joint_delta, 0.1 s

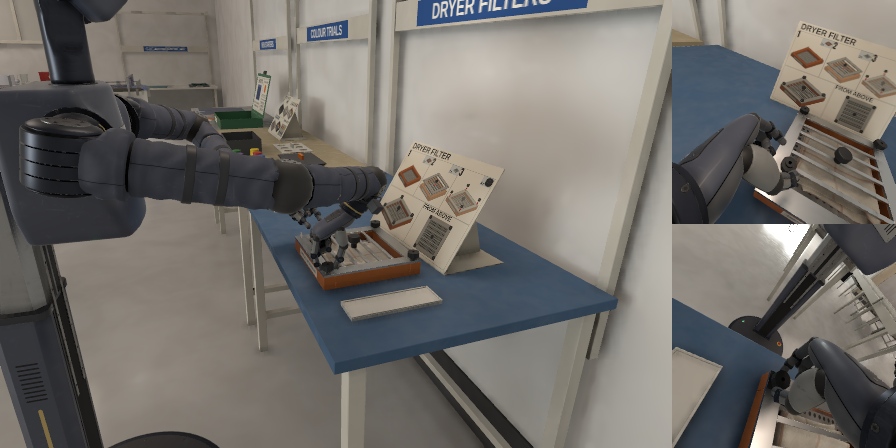R joints 78 3 -93 46 112 -104 -131, 521 -34 920, 0 0 -100, -100 8 0, 12, tips 15 28 123, 15 66 125, 7 45 63, -10 43 56, -22 42 51. L joints 70 59 -105 124 -2 -64 162, 540 191 949, 54 -54 -64, -71 -71 0, 28, tips 15 -17 124, 15 -76 125, 6 -44 74, -10 -40 66, -21 -39 60. Torso joints 746. Base. Camera 265 -953 1388, 27 90 -36, 96 -29 0

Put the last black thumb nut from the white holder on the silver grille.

R500499500499500500499488t502524491i504475490m500499501r500500500l500500500 L494492502492497494505501t500500500i500500500m500500500r500500500l500500500 B500500500
